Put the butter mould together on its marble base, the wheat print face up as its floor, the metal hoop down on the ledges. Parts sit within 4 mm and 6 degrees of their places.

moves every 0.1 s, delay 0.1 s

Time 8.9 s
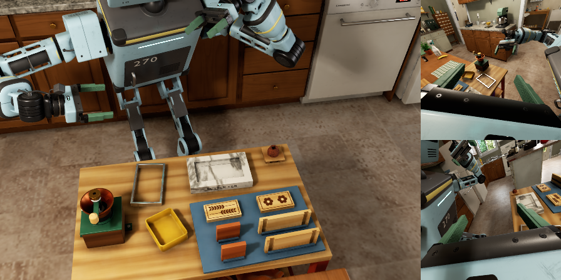C545 R426702494591520537535513407110e321702526 L495669536433527431439534572110e578715583

hold
R500497500 L500497500
R500490500e501499500 L500490501e502488504
R500481501499500500500e502498499 L499481502499500500500e502479507
R500474501e504498499 L499475502e501473507
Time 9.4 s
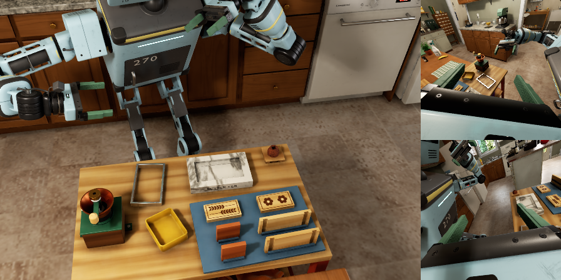C545 R426699494591520537535513407110e321702526 L495666537433527431439534572110e578713583

R500472500e506500497 L500473501e500471505
R500474500e506497497 L500474500e500473505
R500479500e505495499 L500479499500500500500e500477506
R500482500e505495499 L500483500e499481507
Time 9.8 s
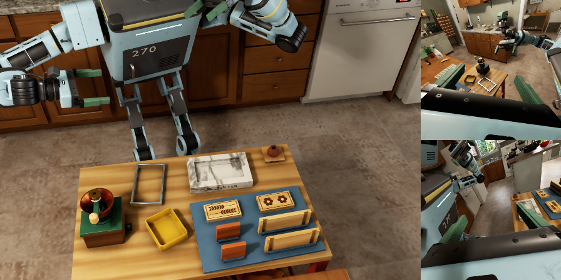C545 R426687495591521537535513407110e324701525 L494655537433527430439534571110e578701585

R500483500e507497499 L501484500e499482508
R501488499e507498500 L501488498e499486511
R501497499e507502501 L501496497501500500500e499493511
hold
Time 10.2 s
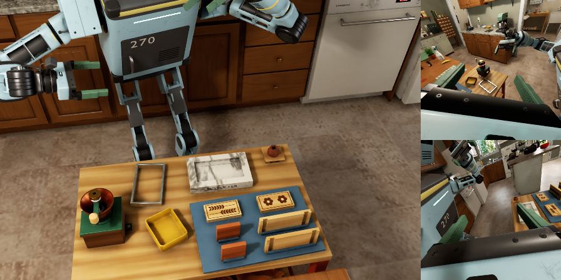C545 R426681494591521537535513407110e326699525 L495648537433527430439534572110e578693589

hold
R500500500
hold
L500499500
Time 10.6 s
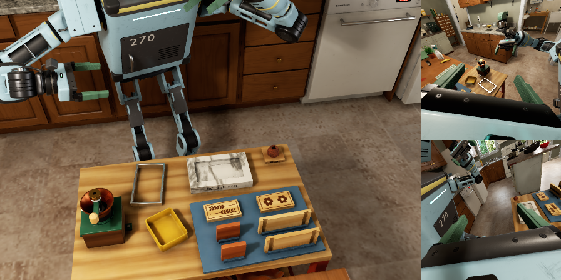C545 R426682494591521537535513407110e327700525 L495649536433527431439534572110e578693591

B500501498
B501504494
B501508489
B502511485
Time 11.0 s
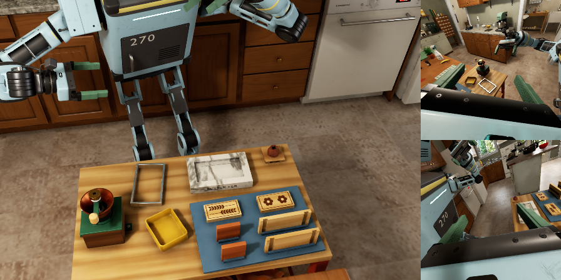C545 R426682495591521536534513407110e327700526 L494649536433527431440534572110e578693590

B502514480
B503517476
B503520472
B504522468
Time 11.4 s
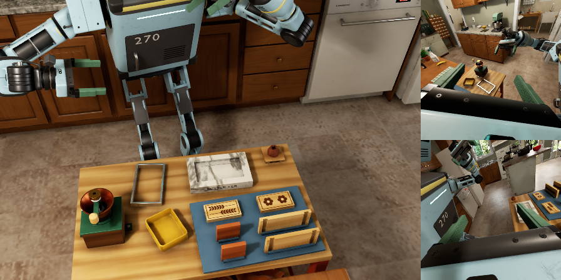C545 R425682498593521530528513405110e328700535 L496649535428527436445534576110e582693583

B504525464
B505527461
B505529458
B505531455
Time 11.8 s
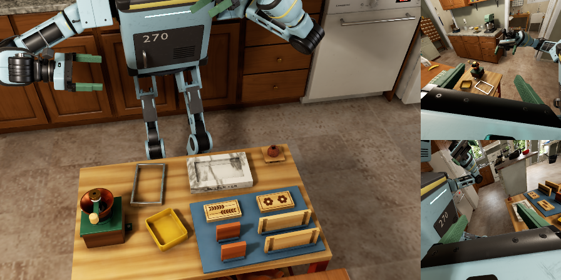C545 R423682503596521519517513402110e331700550 L498649532422527444453534582110e589693571

B506534451
B507535449
B507537448
B507537447
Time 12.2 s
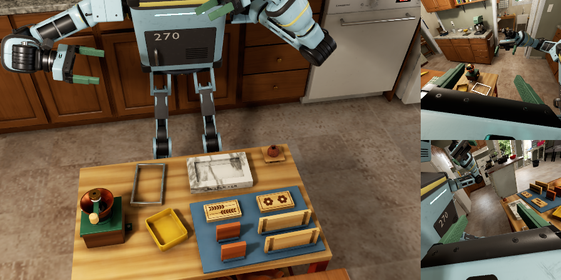C545 R422682511598521503500513401110e339700575 L500649527413527458468534588110e597693549

B507538445
B507539444
B508539443
B508540442
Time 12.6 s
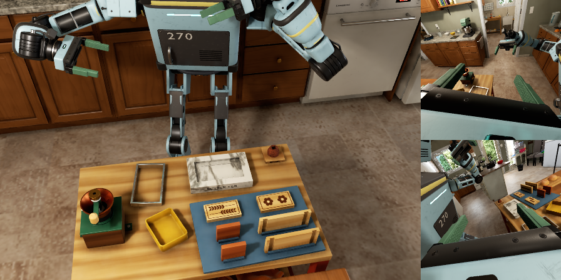C545 R421682519597521488486513402110e348700591 L501649523408527471481534592110e600693533

B507539444
B507539444
B507538445
B507537446
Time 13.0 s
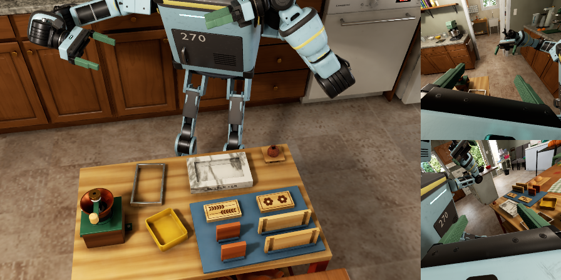C545 R422682527594521472469513406110e362700611 L502649518405527487497534594110e601693511

B507536449
B507534451
B506533453
B505531456
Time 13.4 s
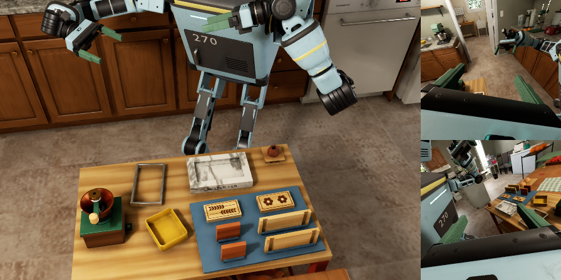C545 R425682534588521458455513412110e378700627 L502649513404527502512534593110e598693491

B505528458
B505526462
B504524466
B503521470
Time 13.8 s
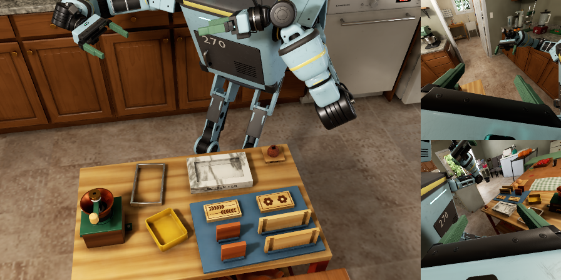C545 R427682540583521448445513418110e393700638 L501649509405527514523534591110e594693475

B503518474
B503515478
B502512483
B501509487
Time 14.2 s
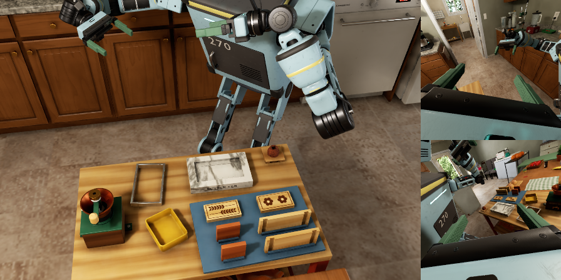C545 R429682543579521442439513422110e403700644 L501649507406527521530534589110e590693465

B501506491
hold
hold
hold
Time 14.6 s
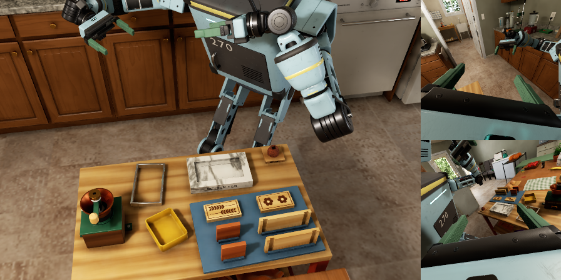C545 R430682544577521440437513423110e407700646 L501649506406527523531534589110e589693462

hold
hold
hold
hold
hold
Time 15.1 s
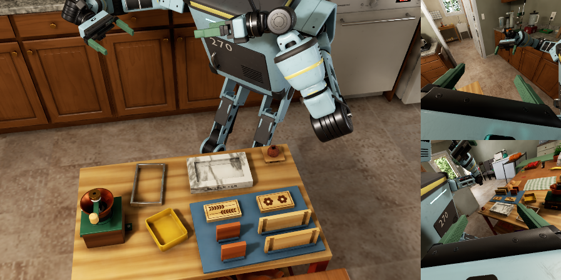C545 R430682544577521440437513423110e406700646 L500649506406527523531534589110e589693462

L501508495500500500466
L501517488500499499500
L502529479500496495500
L503539472501493491500
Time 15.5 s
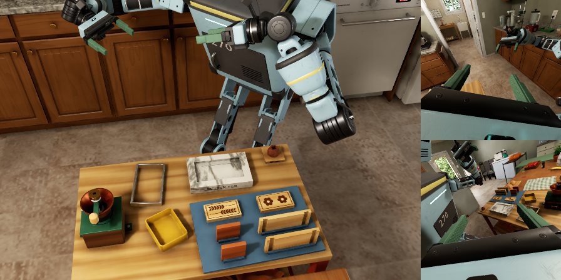C545 R430682544577521440437513423110e406700646 L501654503407528522531533589080e591696463

L504546468502490488500
L504547468502488486500
L505546468502488485500
L505546468503488485500
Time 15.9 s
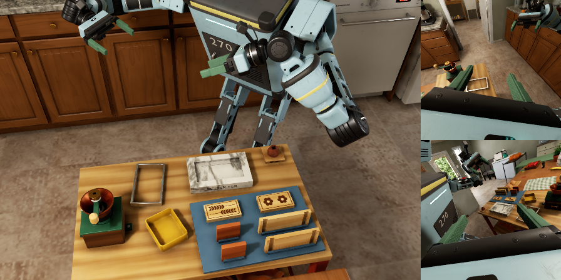C545 R430682544577521440437513423110e407700646 L503673490411545509522526594076e602702466

L505547468504488484500
L505547468504488485500
L505546468504488485500
L506546469505488485500
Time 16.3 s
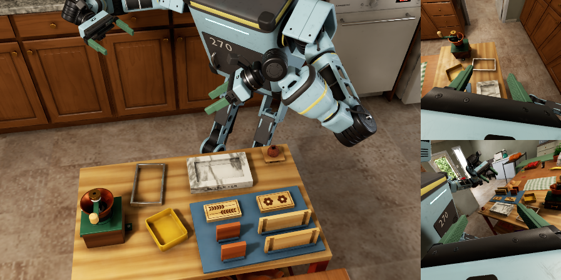C545 R430682544577521440437513423110e407700646 L505693476423563498510516598076e608704469

L506546469505488486500
L506546469506488486500
L506545470506488486500
L506545470506488487500
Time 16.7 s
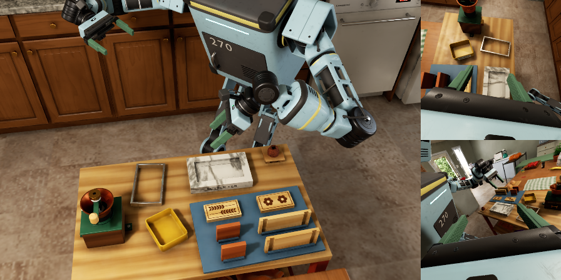C545 R430682544577521440437513423110e406700646 L508713462438578492495506600076e609706470

L506546470505490489500
L505547471504493492500
L504550472502496496500
L503549474
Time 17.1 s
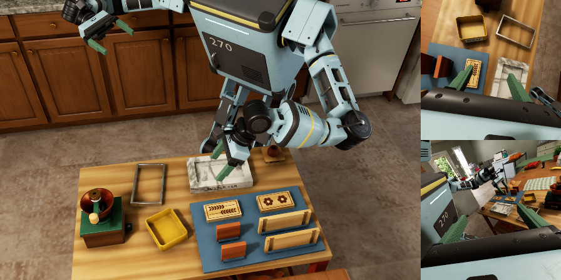C545 R430682544577521440437513423110e406700646 L510733450451587491482500598076e607710471

L503548478
L502544482500500500500
L502535487
L501524492
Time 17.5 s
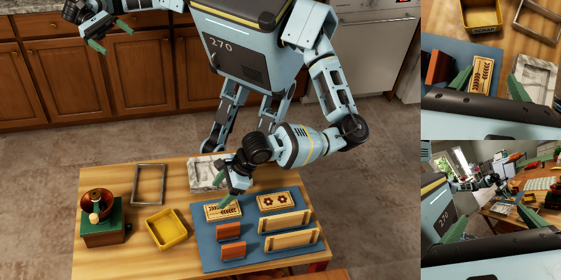C545 R430682544577521440437513423110e406700646 L512753441452587492482500598076e608716474

L500511496
hold
hold
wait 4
L496500495500498500500
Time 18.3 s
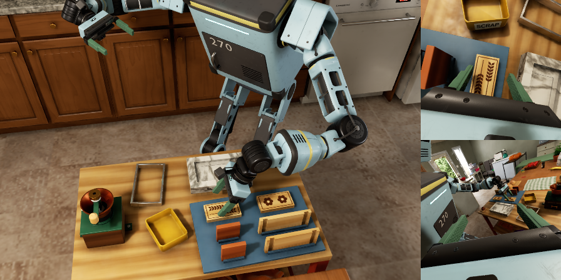C545 R430682544577521440437513423110e406700646 L512757439452587491482500598076e607718475

L492502490500497500500
L489508491
L489514494
L491515497
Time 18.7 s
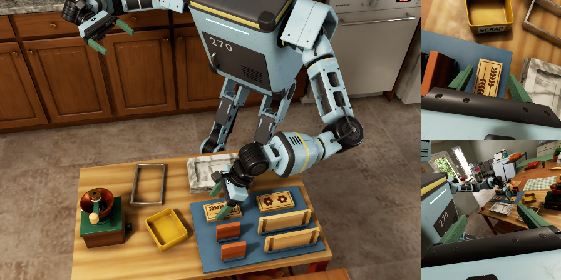C545 R430682544577521440437513423110e407700646 L509759436452587490479500598076e604719475

L493511498
L496506499
hold
hold
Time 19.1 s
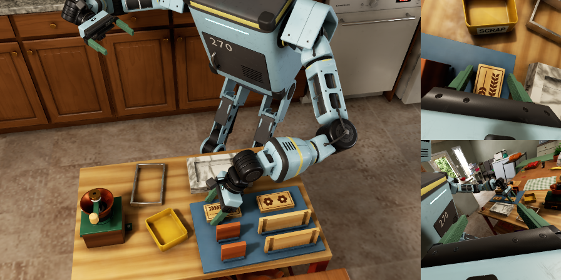C545 R430682544577521440437513423110e406700646 L506763435452587490479500598076e600721475

L501500500499499500471
hold
L500500500500500500500
hold
